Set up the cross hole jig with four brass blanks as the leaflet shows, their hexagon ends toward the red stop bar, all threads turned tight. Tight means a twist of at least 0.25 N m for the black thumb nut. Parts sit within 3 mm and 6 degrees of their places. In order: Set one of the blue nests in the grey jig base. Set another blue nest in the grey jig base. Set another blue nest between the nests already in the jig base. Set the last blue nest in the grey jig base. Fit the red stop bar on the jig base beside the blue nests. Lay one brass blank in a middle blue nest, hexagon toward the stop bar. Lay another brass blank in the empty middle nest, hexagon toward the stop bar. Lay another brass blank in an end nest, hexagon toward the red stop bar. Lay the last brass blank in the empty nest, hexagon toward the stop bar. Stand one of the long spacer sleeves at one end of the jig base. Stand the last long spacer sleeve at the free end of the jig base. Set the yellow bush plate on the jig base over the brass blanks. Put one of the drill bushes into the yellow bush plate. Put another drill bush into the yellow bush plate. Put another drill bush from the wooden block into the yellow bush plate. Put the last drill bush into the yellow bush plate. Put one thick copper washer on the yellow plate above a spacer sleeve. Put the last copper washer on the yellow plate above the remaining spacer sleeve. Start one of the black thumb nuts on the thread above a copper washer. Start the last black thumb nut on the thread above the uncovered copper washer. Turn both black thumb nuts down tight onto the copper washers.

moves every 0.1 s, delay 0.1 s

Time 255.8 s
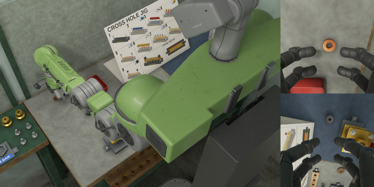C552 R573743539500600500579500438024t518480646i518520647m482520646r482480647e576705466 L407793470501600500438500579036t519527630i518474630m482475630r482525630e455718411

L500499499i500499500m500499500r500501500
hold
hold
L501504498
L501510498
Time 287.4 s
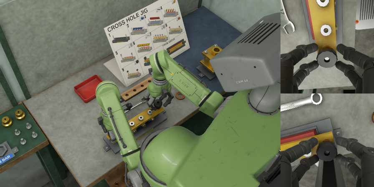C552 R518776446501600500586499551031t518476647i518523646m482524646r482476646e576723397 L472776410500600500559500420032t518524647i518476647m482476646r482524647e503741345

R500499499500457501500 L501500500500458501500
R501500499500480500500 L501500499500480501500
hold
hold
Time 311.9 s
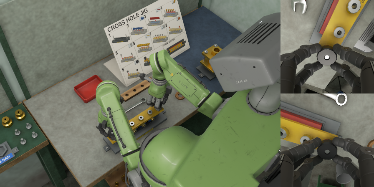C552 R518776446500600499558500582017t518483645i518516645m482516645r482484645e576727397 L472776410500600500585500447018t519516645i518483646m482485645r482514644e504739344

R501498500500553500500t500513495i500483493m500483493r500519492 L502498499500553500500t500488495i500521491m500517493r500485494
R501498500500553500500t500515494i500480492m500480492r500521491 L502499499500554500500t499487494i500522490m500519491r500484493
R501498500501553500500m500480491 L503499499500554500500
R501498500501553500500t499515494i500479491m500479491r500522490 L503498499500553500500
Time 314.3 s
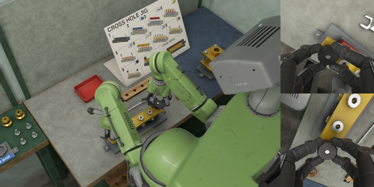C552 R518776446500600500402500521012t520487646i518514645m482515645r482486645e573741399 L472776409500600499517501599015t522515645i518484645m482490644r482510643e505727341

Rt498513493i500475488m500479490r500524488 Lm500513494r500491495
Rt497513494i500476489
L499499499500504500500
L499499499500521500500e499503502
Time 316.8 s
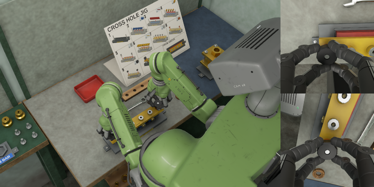C552 R518776446500600500415500553011t519486646i518514645m482515645r482488646e573741399 L472777409499600500582501557012t526508643i518480645m482501640r482511643e506728341

hold
R501497500
R501496500
hold
R501496500500504501500
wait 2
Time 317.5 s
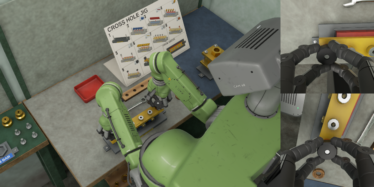C552 R518776446500600500415500553011t519486646i518513646m482515645r482488646e573741399 L472777409499600500582501557012t526509643i518480645m482501640r482511643e506728341

R501495500t499511496i500486494m500485494r500514494 Lt494495497i500523491m500501498r500486494
Rt500502499i500497499m500497499r500503499 L501495500t494501499i500513496m500492502r500496498
Rt500499500i500501500m500501500r500499500 Lt493514503i500499500m500478506r500510502
Ri500501500m500501500r500499500 Lt494517503i500493501m500473506r500517503
Rt500499499i500501499m500501499r500499499 Lt496514502i500493500m500471506
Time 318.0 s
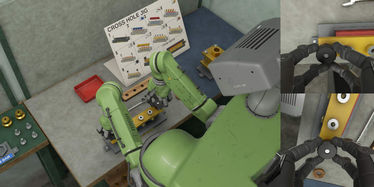C552 R518776446500600500416500554016t520484647i518516647m482517646r482486647e573741399 L473776409499600500583501556030t520522646i518476646m482488644r482518645e506728341

R501496500t500498499i500502499m500501499r500498499 L499498499i500494500m500476503
R501489500t499492500i500508500m500507500r500490500 L500493499t499502500i500498500m500492501r500504501e498500503
R501481499t499488500i500511500m500511501r500486500 L500484499m500501500
R500471506t499489500i500511500m500509501r500487500 L494472501t500499500
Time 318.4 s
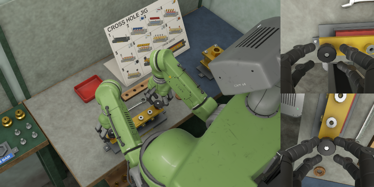C552 R518771447499600500417499556031t519476646i518523646m482523646r482477646e573737400 L472772410499600500583501555041t518529647i518471647m482469647r482528647e505727342

R499464514t499496500i500506500r500494500 L486464503
R498463522i500501500r500499500e494478508 L478463506e485482519
R498470526r500501500 L474470508
R498479523 L478479507
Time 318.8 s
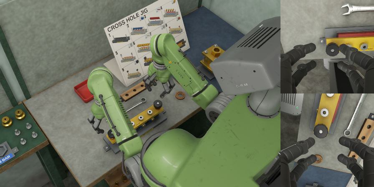C552 R518758454499600501417498556041t518471646i518528646m482528646r482471646e571726403 L465759411500600500583500555040t518528647i518472647m482471647r482528647e502720346

R499485516 L486485504
R501492506 L494492501
R502496500
hold
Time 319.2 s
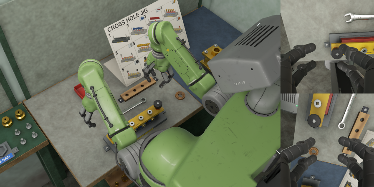C552 R517753460500600500417500556040t518472646i518528646m482528646r482472646e568719408 L459754414500600499583501555040t518528647i518472647m482471647r482528647e498715351

Re499495501
hold
hold
hold
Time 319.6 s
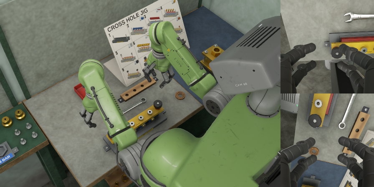C552 R517753460500600500417500556040t518472646i518528646m482528646r482472646e568718408 L460754413500600500583501555040t518528647i518472647m482471647r482528647e498715351

hold
R501500498
hold
R500501499
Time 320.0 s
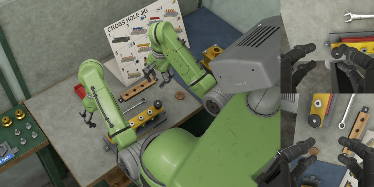C552 R517753460500600500417500556040t518472646i518528646m482528646r482472646e568719408 L460754413500600500583501555040t518528647i518472647m482471647r482528647e498716351

L500499499
hold
hold
hold
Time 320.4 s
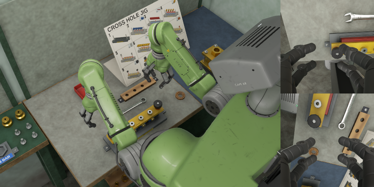C552 R517754460500600500417500556040t518472646i518528646m482528646r482472646e568719408 L459754413500600499583501555040t518528647i518472647m482471647r482528647e498715351

hold
hold
R501499499
hold
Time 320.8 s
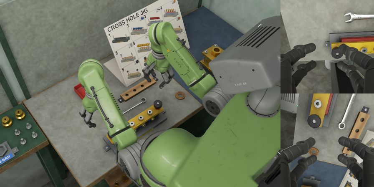C552 R517754460500600500417500556040t518472646i518528646m482528646r482472646e568719408 L460754413500600500583501555040t518528647i518472647m482471647r482528647e498715351

hold
hold
hold
hold
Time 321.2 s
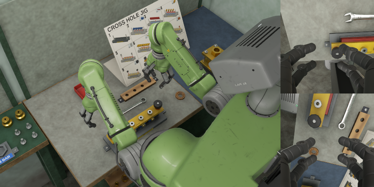C552 R517754460500600500417500556040t518472646i518528646m482528646r482472646e568719408 L459754413500600499583501555040t518528647i518472647m482471647r482528647e498715351

done
